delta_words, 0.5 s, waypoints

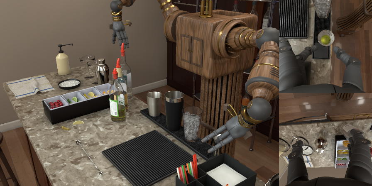R -149 463 1812, 0 100 0, 53 0 -85, 126, tips 0 -75 145, 23 74 147, 0 74 147, -23 74 147. L 317 652 979, -29 82 50, 87 0 50, 42, tips 0 31 145, 23 -99 132, 0 -29 146, -23 -99 132. Camera 762, -2 41 91, 100 4 0

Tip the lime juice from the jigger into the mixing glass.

R right 0 L left 18 down 53 away 28 tipaway 0 close 1t500500500i500497497m500500500r500497497
